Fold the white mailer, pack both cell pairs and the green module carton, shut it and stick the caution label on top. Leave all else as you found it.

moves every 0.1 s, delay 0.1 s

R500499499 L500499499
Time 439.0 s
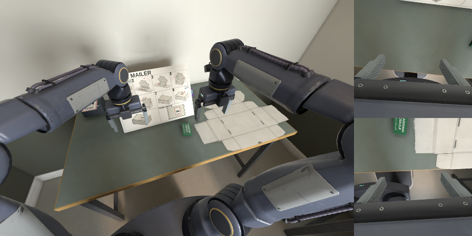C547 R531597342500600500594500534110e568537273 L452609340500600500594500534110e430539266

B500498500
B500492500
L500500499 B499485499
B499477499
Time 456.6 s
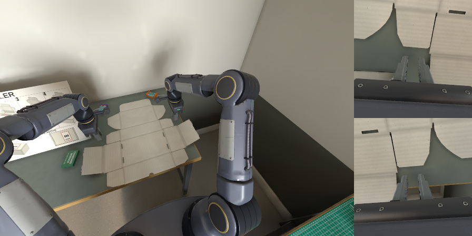C547 R495648385500600501465500594019e538556328 L401648352500600500532500405020e403558280

R500518496 L506519498
R499511498500498500500 L504512499
R496505497 L504505500
R494501497 L505501501
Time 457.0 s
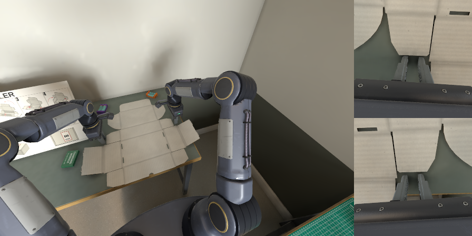C547 R495654384500600500461500592019e538558329 L403654352500600500528500404020e402559281

R496499498 L505499501
hold
hold
R498498498505500503500 L504498500506501501500
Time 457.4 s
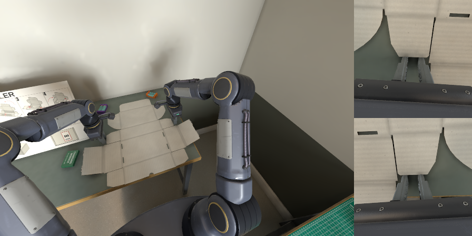C547 R494654384500600500461500592019e537558329 L403654352499600500529500404020e403559282

R498496498511500505500 L504497501511501503500
R498495497514500506500 L504496500514501504500
R497496498513500505500 L504496501513500504500
R497497498507505504500 L504497501509495501500
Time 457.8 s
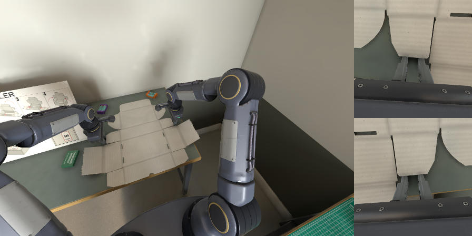C547 R494653384495598517462482591019e540552324 L403653352493598517528518406020e404553276

R497497498501509504500 L504498500503490498500
R497497498495507501500 L504497500496493496500
R497496498489502498500 L504495501491498495500
R496494498485498500500 L504493501489502490500
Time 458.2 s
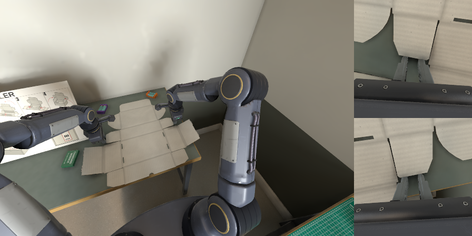C547 R494652384496599512470487595019e539553324 L403652352495599512537513408020e404554277

R495491498484496505500 L506491501491504486500
R494488497487496511500 L507488501497504484500
R492486496492498514500 L509485502503502484500
R490485495495500513500 L511485503504501486500
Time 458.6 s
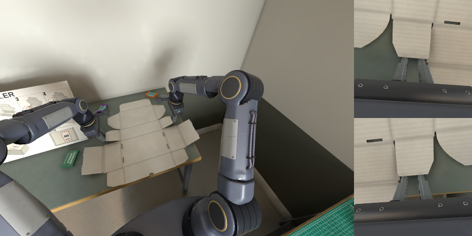C547 R493648383486599495467500594019e542557328 L405649352513599505534500406020e400558278

R488486494497500509500 L513486503503500490500
R485488493498500505500 L516487505502500495500
R482489492 L518488506
R480491492 L521492507
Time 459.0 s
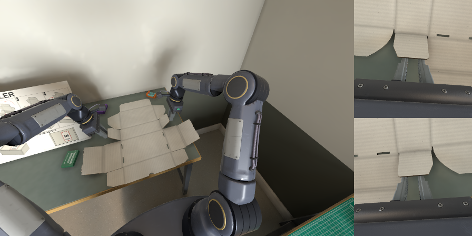C547 R486642381476597491467500594019e545557328 L411642355524597509533500406020e398558276

R478495492 L522495507
R478499491 L522498507
R479501491 L521501507
R480503492501500499500 L521503507500500502500
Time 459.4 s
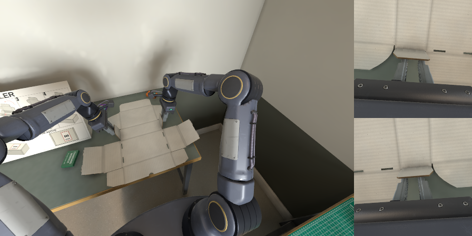C547 R478642378476597491467500594019e542556328 L419642357524597509533500406020e401558278

R481506493502500497500 L520506506499500504500
R483509493502500495500 L518510505498500505500
R485512493502500494500 L516512505498500506500
R489514495502500494500 L512514504498500505500
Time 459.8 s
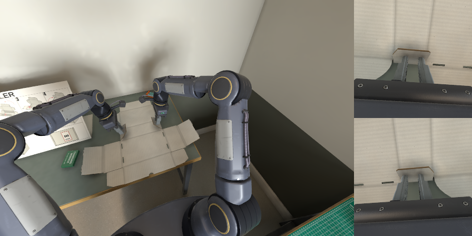C547 R469645375482598494467500594019e533557329 L428646361517598506533500406020e407559285

R491514496502500495500 L509514502499500504500
R495511497 L506512501499500503500
R497509498 L504508500
L502504500
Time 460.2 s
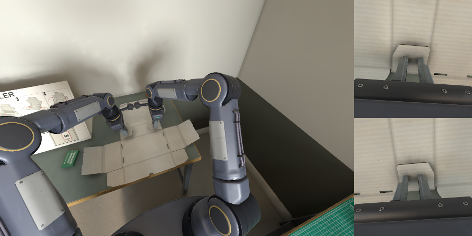C547 R467651374487599495467500594020e528559330 L431651361513599505533500406020e410560288

R500497499 L500497499
R501477499500500499500 L499477499500500501500
R504458498501500498500 L498458496500500502500
R513454490501500498500 L497454484500500502500
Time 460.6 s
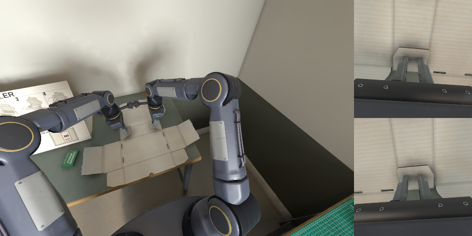C547 R467642373488599496467500594019e529556327 L430642361512599505533500406020e411557285

R523463481501500498500 L495464470499500502500
R532479472501500497500 L494479458499500503500
R537493467501500497500 L493492451499500503500
R541500464501500497500 L491500446498500502500
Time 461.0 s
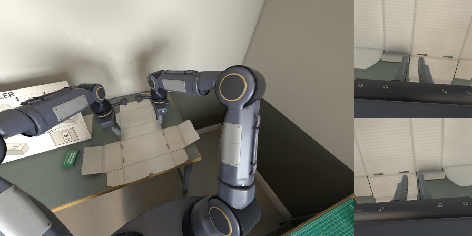C547 R480632363492600498467499594019e540546316 L428632345508600504533501406020e410547270

R540503465501500497500 L491503447498500502500
R540509466 L491509448499500503500
R540515467500500498500 L491514450499500503500
R540519467500500497500 L491519450499500502500
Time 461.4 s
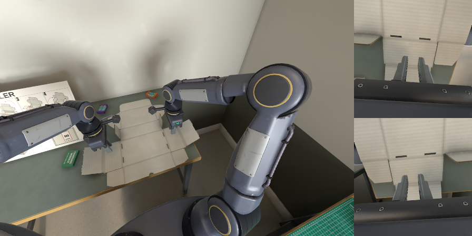C547 R497636349495600499467499594019e551540303 L423636323504600502533501406020e409541253

R538520469501500497500 L491520451499500502500
R538521469501500497500 L490521451498500503500
R536519470501500497500 L491520454
R523512480 L495512471499500501500
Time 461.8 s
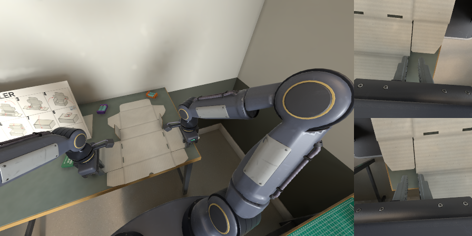C547 R511644337499600500467499594019e557538296 L420644305501600501533500406020e410539244

L498504489
L500500499
hold
hold
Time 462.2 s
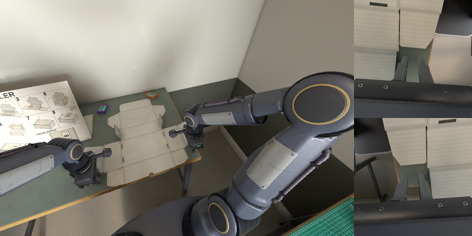C547 R515646334500600500467500594019e559538292 L419646300501600500533500406020e410538240

hold
R497511499500496500500 L502510501500503501500
R495521499500493500500 L503521503500506501500
R496520500 L503519503500505500500
R497511499500498500500 L503510501
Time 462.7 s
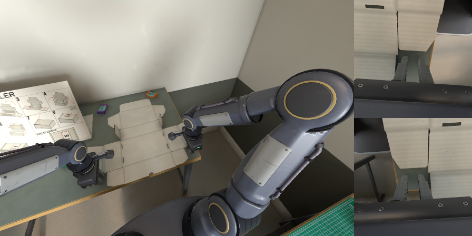C547 R513652334500600500461500592019e556539298 L420652301500600500528500404020e409539246

R496504497 L504504500
R495500496 L506501501
R496499498 L505500501
R497499499501500500500 L504499501501500500500
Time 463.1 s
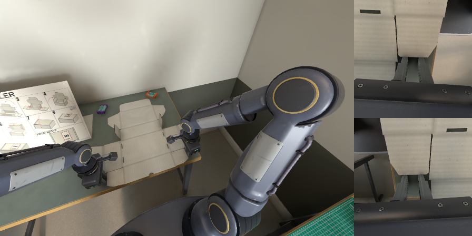C547 R512654333500600500461500592019e555539299 L421654302499600500528500404020e409540248

R497498499505500503500 L504498501506501502500
R497497498510500505500 L503497501511501503500
R497495498513499506500 L504496501514501504500
R496495498513500506500 L504495501514499503500
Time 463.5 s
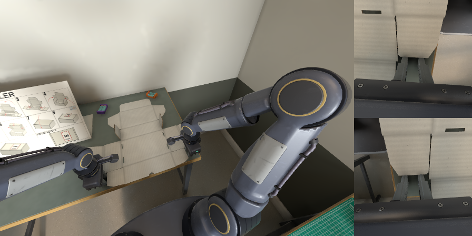C547 R512653333498599510461490592019e557538294 L421653302495599509528510404020e411538243

R496497498508505505500 L504496500510495501500
R496498498502509504500 L504498500504491498500
R497498498495507501500 L503498501496493496500
R496496498489502498500 L503497501490498494500
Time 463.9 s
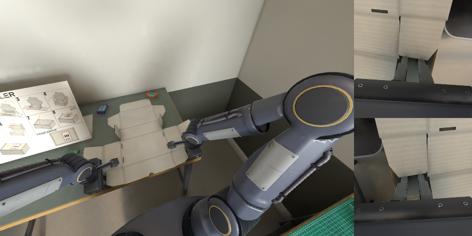C547 R512652333495598519470480593019e558537292 L421652302492598518536520409020e412537240

R496494499485497501500 L504494502489503490500
R495491498484496506500 L506492502491505485500
R493488497487497511500 L507488502497503483500
R491486496491498514500 L509486502503501484500
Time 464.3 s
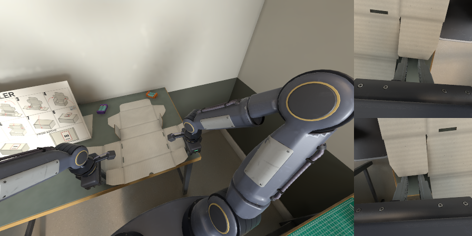C547 R511650333494600501468497595019e558538294 L422650302504600505534503406020e410539242

R489486496495499513500 L511486503505500488500
R488487495497500509500 L512487504504500491500
R485488494499500505500 L514488505502500495500
R482489492 L517489506
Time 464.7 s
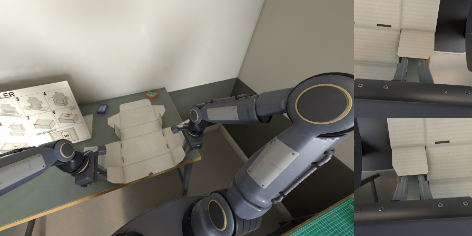C547 R507644332477597491466500594019e561538291 L426644304523597509534501406020e409538237

R480492491 L521492506
R478495491 L522495507
R478498492 L523498507
R479501492 L522501508
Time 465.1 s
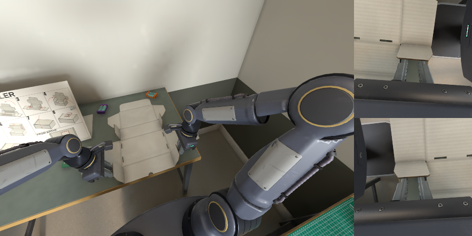C547 R498641328476597492466500594019e559538293 L435641307524597509534501406020e410538240

R480504492500500499500 L520504507500500501500
R481506492501500497500 L520506506499500503500
R483509493502500495500 L518509505498500505500
R485512493502500494500 L516512504498500506500
